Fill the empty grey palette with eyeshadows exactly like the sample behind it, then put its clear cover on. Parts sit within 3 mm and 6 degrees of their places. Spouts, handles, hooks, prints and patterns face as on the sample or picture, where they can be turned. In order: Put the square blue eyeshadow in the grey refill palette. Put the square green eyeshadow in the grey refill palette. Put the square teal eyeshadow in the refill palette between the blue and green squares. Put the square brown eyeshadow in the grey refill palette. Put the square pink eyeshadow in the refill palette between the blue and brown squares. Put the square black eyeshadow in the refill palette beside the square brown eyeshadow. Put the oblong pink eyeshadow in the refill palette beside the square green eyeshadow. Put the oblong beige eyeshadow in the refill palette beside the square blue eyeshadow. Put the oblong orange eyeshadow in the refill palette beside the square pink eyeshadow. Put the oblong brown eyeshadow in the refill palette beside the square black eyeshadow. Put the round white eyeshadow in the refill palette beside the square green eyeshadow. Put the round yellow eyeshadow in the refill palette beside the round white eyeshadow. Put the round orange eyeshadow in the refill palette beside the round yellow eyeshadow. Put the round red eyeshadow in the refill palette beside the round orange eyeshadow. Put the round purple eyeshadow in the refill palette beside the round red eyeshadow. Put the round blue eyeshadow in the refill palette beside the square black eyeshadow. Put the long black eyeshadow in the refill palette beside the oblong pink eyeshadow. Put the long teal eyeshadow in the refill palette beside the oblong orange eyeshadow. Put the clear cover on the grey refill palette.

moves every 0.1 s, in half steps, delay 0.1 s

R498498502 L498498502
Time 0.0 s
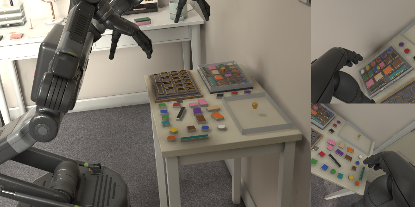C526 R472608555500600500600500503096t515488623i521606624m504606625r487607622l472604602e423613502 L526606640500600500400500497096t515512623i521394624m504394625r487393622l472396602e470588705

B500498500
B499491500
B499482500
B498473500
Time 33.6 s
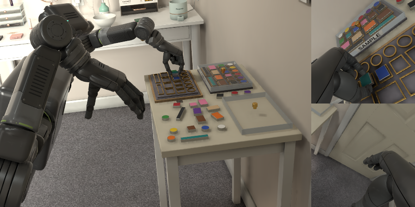C526 R469608457500600500600500503096t515488623i521606624m504606625r487607622l472604602e421613403 L507663650502600500401502488011t515472624i515435625m507455563r490458556l478459551e409631674

L496500500
L496504500
L496508502500498500500
L498508502
L498506500
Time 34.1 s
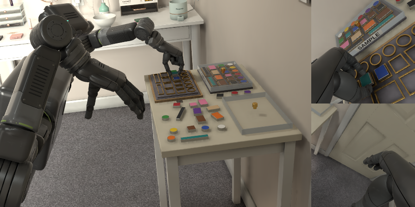C526 R469608457500600500600500503096t515488623i521606624m504606625r487607622l472604602e421613403 L506664650502600500401502488011t515472624i515435625m507455563r490458556l478459551e408632674

hold
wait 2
Lt500496499i500504499
Lt500501500i500501500
Li500499500
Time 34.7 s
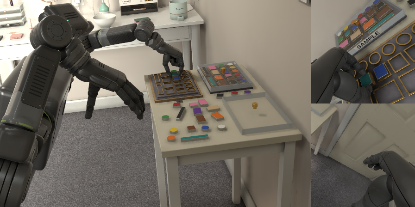C526 R469608457500600500600500503096t515488623i521606624m504606625r487607622l472604602e421613403 L506665650502600500401502487012t515472624i515435625m507455563r490458556l478459551e408632674

Lt500502500i500498500
Lt500503500i500498500
Lt500504500i500498500
Lt500505500i500498500
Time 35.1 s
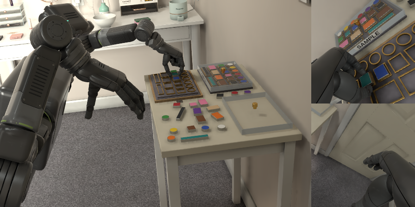C526 R469608457500600500600500503096t515488623i521606624m504606625r487607622l472604602e421613403 L506665650502600500401502487014t515473624i515433625m507455563r490458556l478459551e408632674

hold
Lt500506501
L498498500
Lt500506501
Lt500507501i500498500
hold
Lt500507501
Lt500508501
Li500498500
L498496500t500509501
L498492498
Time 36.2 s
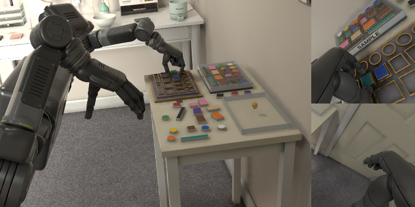C526 R469608457500600500600500503096t515488623i521606624m504606625r487607622l472604602e421613403 L506664650502600500401502487016t515475624i515431625m507455563r490458556l478459551e408632674

L498480486t500509501i500498500
L500470468i500501500
L504472434t500497500i500501500m500501504r500500503l500501501
L509484406t500494499m500502507r500501504l501503503e553482492
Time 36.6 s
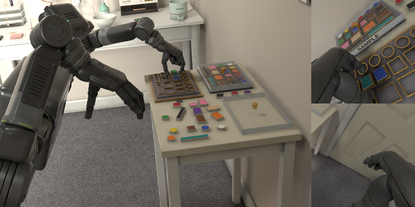C526 R469608457500600500600500503096t515488623i521606624m504606625r487607622l472604602e421613403 L506662648502600500401502487026t515483625i515429625m507455563r490458556l478459551e409631673

L509494388500498500500m500501508r500503505l500502505e562478487
L510496384t500497500m500500506r500501505
L510498382500498500500m500500502r500500504l500500503
L510500382500498500500m500500502r500499503
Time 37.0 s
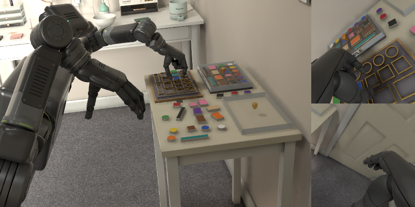C526 R469608456500600500600500503096t515488623i521606624m504606625r487607622l472604602e421613403 L508660628502600500401502486019t515478624i515430625m507457571r490460562l478461556e420628671

L510500380m500500502r500500502l501500502
L510500380500498500500r500500502e594478455
L510498382l500500502e593472446
L510498384500498500500e592472438
